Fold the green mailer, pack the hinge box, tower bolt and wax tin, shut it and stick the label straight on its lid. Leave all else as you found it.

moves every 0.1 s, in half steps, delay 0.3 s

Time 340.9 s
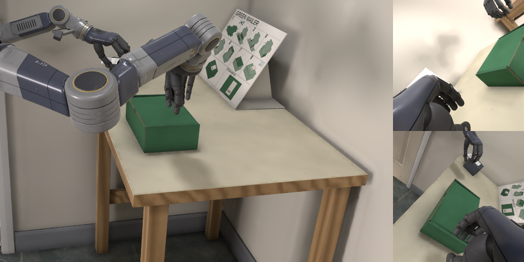C524 R494609539500600500471500596031t515524625i521570626m504570626r488570621l473572609e458580459 L442616642554584500419553525025t515474625i521434626m504433625r487433622l472429609e323617643

L460496535496478489500e549606396
L462498530496480491500e577600396
L464502527496482491500e567568415
L464502529496482491500e553544434
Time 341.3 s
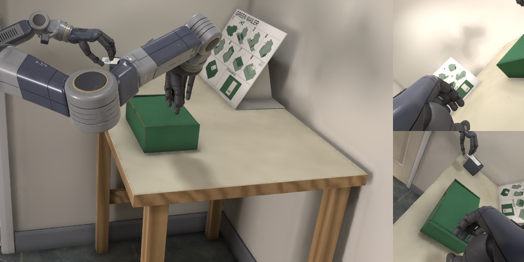C524 R494609539500600500471500596031t515524625i521570626m504570626r488570621l473572609e458580459 L431615652564577509423563505024t515473625i521434626m504433625r487433622l472431609e322633623

L463500532496480491500e550532441
L451504545494474485500e559530431
L443512562495470476500e565526426
L456532574499478470500e559516442
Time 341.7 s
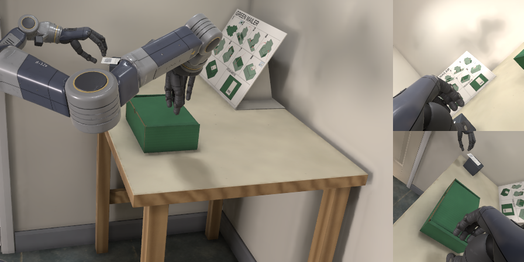C524 R494609539500600500471500596031t515524625i521570626m504570626r488570621l473572609e458580459 L425615659567573515427569493024t515473625i521434626m504433625r487433622l472431609e335645606

L478552575505488470500e538508472
L498554570507494474500e517502500
L509544559506496483500e506500519
L512526540503498492500e499498524
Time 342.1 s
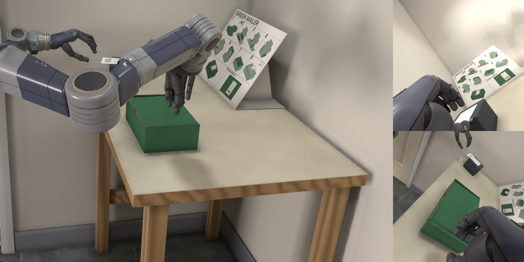C524 R494609539500600500471500596031t515524625i521570626m504570626r488570621l473572609e458580459 L416621674578557526445582482024t515473625i521434626m504433625r487433622l472431609e347649593

L509510522501500497500e497498520
L504500509
hold
hold
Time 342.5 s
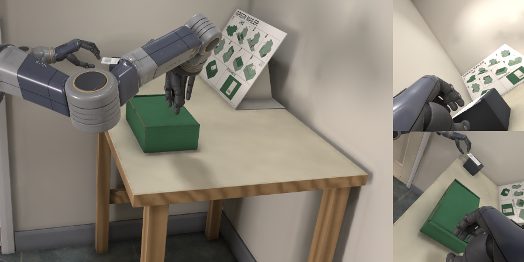C524 R494609539500600500471500596031t515524625i521570626m504570626r488570621l473572609e458580459 L419628684582550528453587483024t515473625i521434626m504433625r487433622l472431609e347649598

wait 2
L503498503t500494500i500506500m500505500r500506500l500505500
L510498509
L517500515t500494500i500507500m500505500r500506500l500505500
L522500517t500494500i500507500m500505500r500506500l500505500
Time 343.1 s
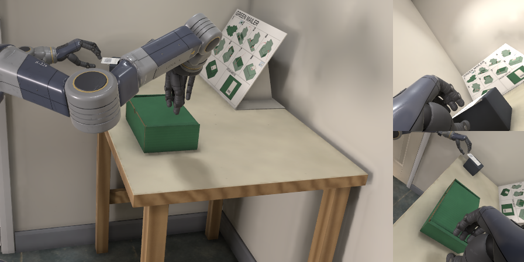C524 R494609539500600500471500596031t515524625i521570626m504570626r488570621l473572609e458580459 L419628684582550528453587483024t515473625i521434626m504433625r487433622l472431609e347649599

L519498514t500494500i500507500m500505500r500506500l500505500
L514498509t500494500i500507500m500505500r500506500l500505500
Lt500494500i500506500m500505500r500506500l500506500
Lt500494499i500501499m500505500r500505500l500506500
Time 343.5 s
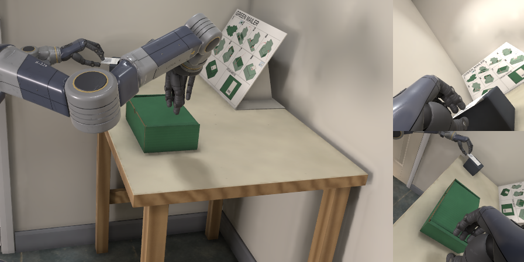C524 R494609539500600500471500596031t515524625i521570626m504570626r488570621l473572609e458580459 L424628688582550528453587483007t515464625i521444626m504441625r487442622l472439609e347648603

Lt500494499i500501499m500506500
Lt501491497i500507498m500501499r500506499l501507500
Lt501483494i500510496m501502498r501503499
Lt503476490i499513495m501503497r501503498
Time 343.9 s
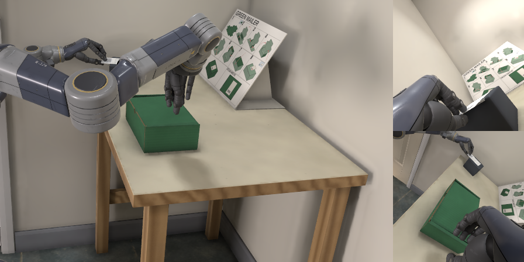C524 R494609539500600500471500596031t515524625i521570626m504570626r488570621l473572609e458580459 L425627689582550528453587483001t515462626i521447626m504446626r487448622l472445609e347648604

Lt503475490i498514495r501504498
Lt502477491m500504498r501504498
Li498515494
hold
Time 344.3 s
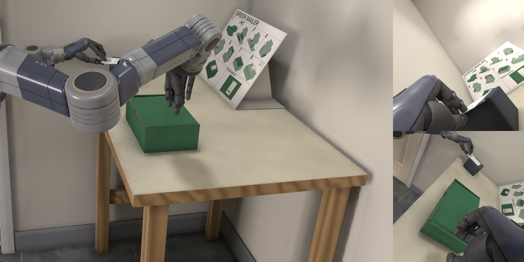C524 R494609539500600500471500596031t515524625i521570626m504570626r488570621l473572609e458580459 L425627689582550529453587484000t515460625i522447626m504446625r487449622l473451609e347648604

hold
L501500502
L501492502
L501480502
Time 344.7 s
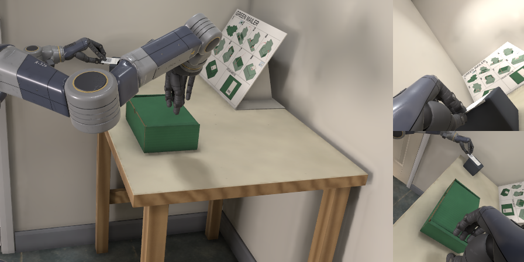C524 R494609539500600500471500596031t515524625i521570626m504570626r488570621l473572609e458580459 L425627689582549528453587484000t514461625i519449626m504447624r488450622l473451609e347648604

L500468500i501511496m500501500r500503499
L498450501
L497434499
L496422495t504479491m500505497e486488534
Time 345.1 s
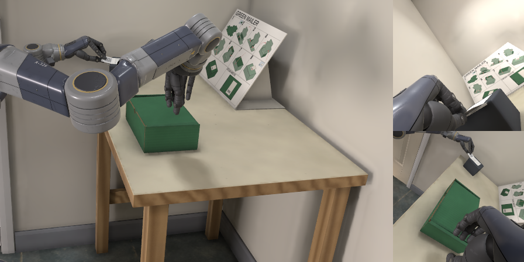C524 R494609539500600500471500596031t515524625i521570626m504570626r488570621l473572609e458580459 L425623689582550528453587483000t514460625i520450625m504448624r488451621l473451609e346647606

L496418489500498500500e484486536
L507432469500498504500
L524454447499496507500
L536472428499494509500
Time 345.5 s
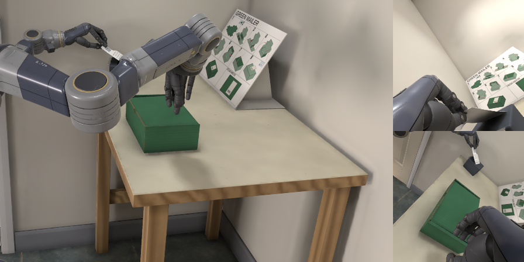C524 R494609539500600500471500596031t515524625i521570626m504570626r488570621l473572609e458580459 L425609688582550528453586483000t515459624i522450625m504446625r488452621l473451609e344645613

L542484416500494511500
L545488413498494512500
L545490413496494512500
L545490413499494513500
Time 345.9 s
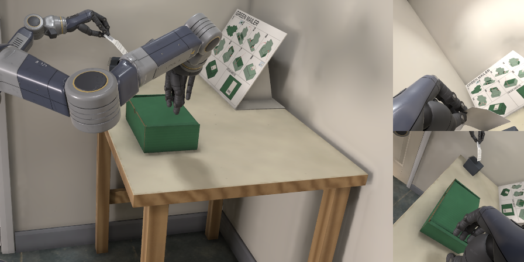C524 R494609539500600500471500596031t515524625i521570626m504570626r488570621l473572609e458580459 L432600674576556531447583481000t515459624i522450626m503446625r488453621l473451609e345646610

L544490416499494513500
L544490416498494512500
L544490416499492509500r500501499
L541494415501492502500e530496510
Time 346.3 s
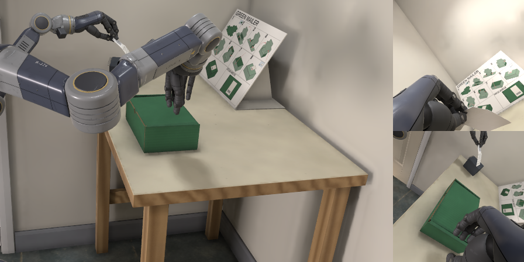C524 R494609539500600500471500596031t515524625i521570626m504570626r488570621l473572609e458580459 L441598656570563533441577478000t515459624i522450626m503446625r488453621l473451609e350647608

L541498415500494496500e525500492
L542504416501494491500t504480492m501505498r500499501
L542506416504494488500
L541506415506494487500
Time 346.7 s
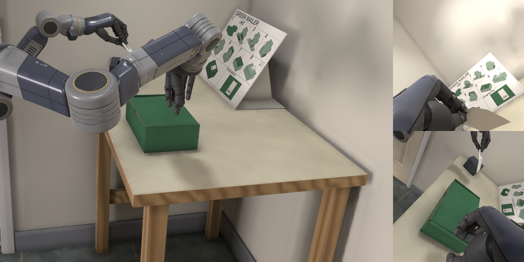C524 R494609539500600500471500596031t515524625i521570626m504570626r488570621l473572609e458580459 L452597635566566537439575473000t515459624i522450626m503446625r488454620l473451609e357646610

L541506415506494487500
L541506415505494485500r500501499
L542506416505494485500e544490513
L541504415505496485500
